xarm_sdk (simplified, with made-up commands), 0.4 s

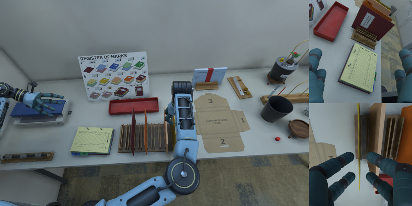R 516 -478 208, 0 4 -100, -7 100 4, 18, tips 19 -17 131, 19 17 131, -19 17 131, -19 -17 131. L 552 116 240, -1 -87 -49, -87 -24 43, 112, tips 19 66 131, 19 -66 131, -19 -66 131, -19 66 131. Base. Camera 106 -427 909, 58 6 -81, 6 -100 -3
right.set_servo_cartesian([516.1, -478.3, 207.8, 177.6, 0.3, -175.8])
right.set_gripper_position(136)
right.move_thumb(18.5, -17.1, 130.9)
right.move_index(18.6, 17.0, 130.7)
right.move_middle(-18.6, 16.8, 131.0)
right.move_ring(-18.6, -16.5, 131.1)
left.set_servo_cartesian([552.5, 116.4, 240.3, 138.7, -49.1, -41.2])
left.set_gripper_position(850)
left.move_thumb(18.5, 66.1, 131.0)
left.move_index(18.6, -66.1, 131.0)
left.move_middle(-18.6, -66.1, 131.0)
left.move_ring(-18.6, 66.1, 131.0)
base.move(0.0, 0.0, 0.0)

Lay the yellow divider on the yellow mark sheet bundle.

right.set_servo_cartesian([516.4, -480.6, 166.0, 177.1, 0.2, -175.8])
right.set_gripper_position(137)
right.move_thumb(18.5, -17.3, 130.6)
right.move_index(18.6, 17.3, 130.8)
right.move_middle(-18.6, 16.7, 130.6)
right.move_ring(-18.6, -16.8, 131.2)
left.set_servo_cartesian([552.6, 116.4, 240.2, 138.6, -49.1, -41.1])
base.move(0.1, -0.2, 0.0)
